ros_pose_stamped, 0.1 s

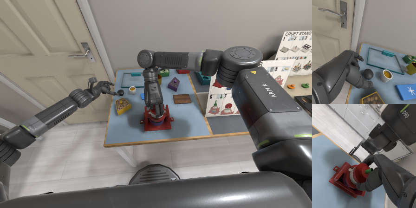R 385 -39 136, 0 -1 -100, -99 -11 0, 63, tips 14 9 124, 24 86 126, 6 87 125, -10 41 61, -21 40 55. L 594 211 68, 31 -70 -64, -91 -41 0, 52, tips 15 -1 124, 15 -92 126, 6 -44 74, -10 -40 66, -22 -39 60. Base. Head -5 53. Camera 67 -4 599, 59 -5 -81, -9 -100 0
right_pose: {position: {x: 0.3850, y: -0.0387, z: 0.1358}, orientation: {x: 0.743, y: -0.669, z: 0.004, w: 0.003}}
right_gripper: {position: 0.0628}
right_thumb: {thumb_x: 0.0144, thumb_y: 0.0090, thumb_z: 0.1244}
right_index: {index_x: 0.0245, index_y: 0.0864, index_z: 0.1256}
right_middle: {middle_x: 0.0062, middle_y: 0.0873, middle_z: 0.1253}
right_ring: {ring_x: -0.0095, ring_y: 0.0406, ring_z: 0.0611}
right_little: {little_x: -0.0209, little_y: 0.0397, little_z: 0.0549}
left_pose: {position: {x: 0.5935, y: 0.2113, z: 0.0682}, orientation: {x: 0.760, y: -0.493, z: 0.355, w: 0.229}}
left_gripper: {position: 0.0517}
left_thumb: {thumb_x: 0.0149, thumb_y: -0.0012, thumb_z: 0.1243}
left_index: {index_x: 0.0149, index_y: -0.0924, index_z: 0.1257}
left_middle: {middle_x: 0.0064, middle_y: -0.0435, middle_z: 0.0740}
left_ring: {ring_x: -0.0098, ring_y: -0.0400, ring_z: 0.0658}
left_little: {little_x: -0.0215, little_y: -0.0389, little_z: 0.0596}
base: {forward: 0.0000, left: 0.0000, turn_left: 0.000}
head: {pan: -0.087, tilt: 0.933}

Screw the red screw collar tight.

right_pose: {position: {x: 0.3846, y: -0.0385, z: 0.1358}, orientation: {x: 0.563, y: -0.826, z: 0.002, w: 0.002}}
right_gripper: {position: 0.0483}
right_thumb: {thumb_x: 0.0162, thumb_y: 0.0318, thumb_z: 0.1220}
right_index: {index_x: 0.0229, index_y: 0.0744, index_z: 0.1252}
right_middle: {middle_x: 0.0062, middle_y: 0.0757, middle_z: 0.1239}
right_ring: {ring_x: -0.0101, ring_y: 0.0412, ring_z: 0.0584}
right_little: {little_x: -0.0209, little_y: 0.0403, little_z: 0.0529}
left_pose: {position: {x: 0.5935, y: 0.2112, z: 0.0687}, orientation: {x: 0.760, y: -0.493, z: 0.355, w: 0.229}}
left_thumb: {thumb_x: 0.0150, thumb_y: -0.0013, thumb_z: 0.1243}
left_index: {index_x: 0.0150, index_y: -0.0918, index_z: 0.1256}
left_middle: {middle_x: 0.0064, middle_y: -0.0437, middle_z: 0.0736}
left_ring: {ring_x: -0.0099, ring_y: -0.0403, ring_z: 0.0654}
left_little: {little_x: -0.0213, little_y: -0.0389, little_z: 0.0597}
base: {forward: -0.0001, left: -0.0001, turn_left: 0.000}
